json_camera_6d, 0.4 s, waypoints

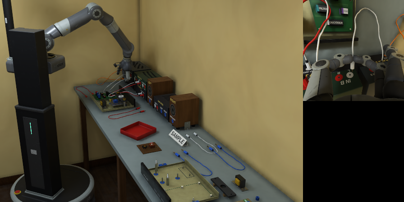R -206 -174 3042, -11 79 60, -35 -60 72, 0, tips 0 -13 158, 30 95 176, 0 8 160, -30 94 176. Base. Camera 1860, 0 -93 -36
{"arm": {"position": [-0.206, -0.174, 3.042], "rotation": [-0.931, 0.126, -0.343, -0.347, -0.599, 0.722], "gripper": 0.000, "thumb": [0.000, -0.013, 0.158], "index": [0.030, 0.095, 0.176], "middle": [0.000, 0.008, 0.160], "ring": [-0.030, 0.094, 0.176]}, "base": [0.000, 0.000, 0.000]}

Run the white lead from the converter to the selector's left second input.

{"arm": {"position": [-0.186, -0.163, 3.046], "rotation": [-0.914, 0.148, -0.378, -0.386, -0.602, 0.699], "gripper": 0.000, "thumb": [0.000, -0.008, 0.155], "index": [0.030, 0.095, 0.176], "middle": [0.000, 0.001, 0.156], "ring": [-0.030, 0.094, 0.177]}, "base": [0.000, 0.000, 0.000]}
